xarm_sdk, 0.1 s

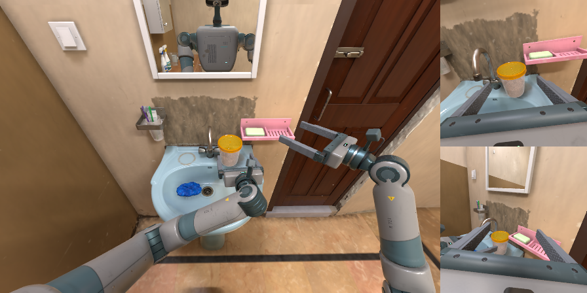R 608 -268 1111, 76 64 -7, 64 -77 -4, 128. L 639 -74 955, 95 8 -29, 9 -100 0, 128. Camera 139 -4 1450, 76 -1 -65, -1 -100 0
right.set_servo_cartesian([607.7, -268.4, 1111.0, -152.5, -85.5, 12.6])
right.set_gripper_position(850)
left.set_servo_cartesian([638.8, -73.8, 955.3, 179.6, -73.2, 5.3])
left.set_gripper_position(848)

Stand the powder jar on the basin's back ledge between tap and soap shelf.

right.set_servo_cartesian([607.7, -268.2, 1111.0, -153.5, -85.5, 13.5])
left.set_servo_cartesian([636.8, -74.4, 956.9, 179.2, -73.3, 5.9])
